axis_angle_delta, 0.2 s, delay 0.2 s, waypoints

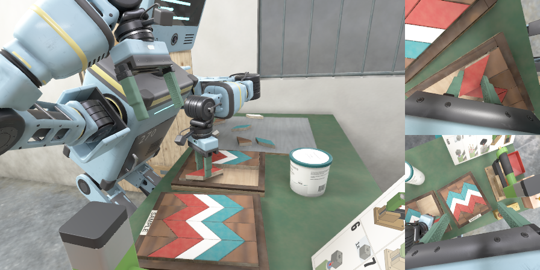R 399 -332 331, 33 -8 -94, -1 -100 8, 110. L 357 -91 54, -1 0 -100, -83 55 1, 40. Base. Camera 670 -705 444, -42 83 -36, 90 42 -7

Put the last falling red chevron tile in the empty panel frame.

right position: 0.0 0.1 0.0; rotation: 0.45 0.89 -0.05 0.9
left position: 0.0 0.1 -0.7; rotation: -0.02 -0.06 -1.00 0.5; gripper: 3.6
base: -0.1 0.0 0.0
